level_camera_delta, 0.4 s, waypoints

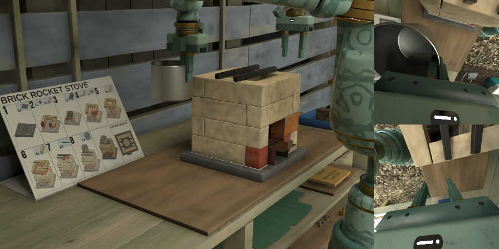R 344 184 1501, -1 100 -1, -79 0 62, 46. L -1 222 1273, -1 100 0, 78 1 -62, 3. Base. Camera 528, 0 27 96, 100 0 0

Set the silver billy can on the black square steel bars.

R582499563500500499500 L571411521500500500498
